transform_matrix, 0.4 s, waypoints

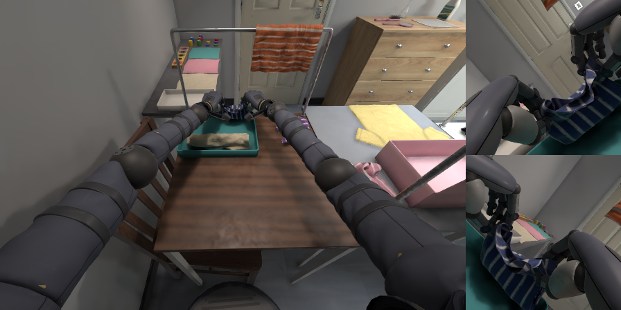R 844 -111 875, 56 24 -79, 73 31 61, 0, tips 16 42 123, 21 57 125, 4 57 125, -12 52 122, -28 54 110. L 850 -2 875, 57 -22 -79, -74 28 -61, 0, tips 16 -42 122, 21 -57 125, 4 -56 124, -12 -53 121, -27 -55 109. Base. Head -4 48. Camera 129 -6 1346, 67 -5 -74, -7 -100 0
right matrix: -0.389 0.728 0.564 0.844 0.921 0.305 0.241 -0.111 0.003 0.614 -0.789 0.875; gripper: 0.000; thumb: 0.016 0.042 0.123; index: 0.021 0.057 0.125; middle: 0.004 0.057 0.125; ring: -0.012 0.052 0.122; little: -0.028 0.054 0.110
left matrix: -0.360 -0.737 0.572 0.850 -0.933 0.283 -0.222 -0.002 0.002 -0.614 -0.790 0.875; gripper: 0.000; thumb: 0.016 -0.042 0.122; index: 0.021 -0.057 0.125; middle: 0.004 -0.056 0.124; ring: -0.012 -0.053 0.121; little: -0.027 -0.055 0.109
base: 0.000 0.000 0.000
head: -0.071 0.838

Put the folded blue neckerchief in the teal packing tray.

right matrix: -0.388 0.737 0.554 0.838 0.921 0.312 0.232 -0.111 -0.002 0.600 -0.800 0.855; thumb: 0.017 0.051 0.119; index: 0.021 0.051 0.122; middle: 0.004 0.054 0.123; ring: -0.012 0.053 0.121
left matrix: -0.358 -0.752 0.554 0.842 -0.934 0.288 -0.213 -0.003 0.001 -0.593 -0.805 0.849; thumb: 0.016 -0.049 0.120; index: 0.020 -0.050 0.122; middle: 0.004 -0.054 0.123; ring: -0.012 -0.053 0.122
